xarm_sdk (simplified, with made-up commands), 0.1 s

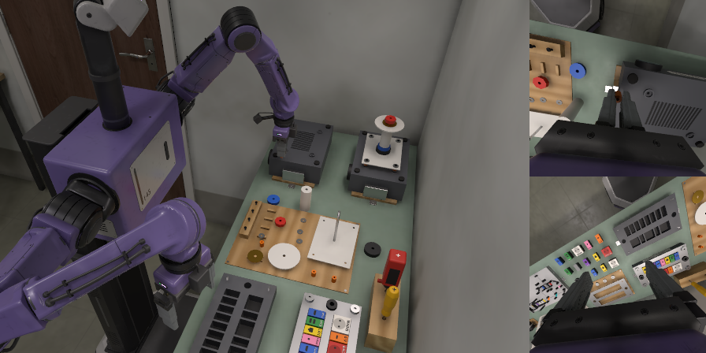R 369 -330 374, 0 0 -100, 29 96 0, 94. L 349 451 131, 0 -1 -100, 0 100 -1, 13. Base. Camera 628 -732 1092, -21 72 -66, 96 29 1
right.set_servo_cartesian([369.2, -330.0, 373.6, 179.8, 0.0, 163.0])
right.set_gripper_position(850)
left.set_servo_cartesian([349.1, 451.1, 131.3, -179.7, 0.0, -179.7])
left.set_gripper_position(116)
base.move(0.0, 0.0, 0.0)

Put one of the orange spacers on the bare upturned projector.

right.set_servo_cartesian([369.2, -330.1, 373.5, 179.9, 0.0, 163.0])
left.set_servo_cartesian([345.3, 506.2, 139.2, -180.0, -0.1, -179.6])
left.set_gripper_position(1)
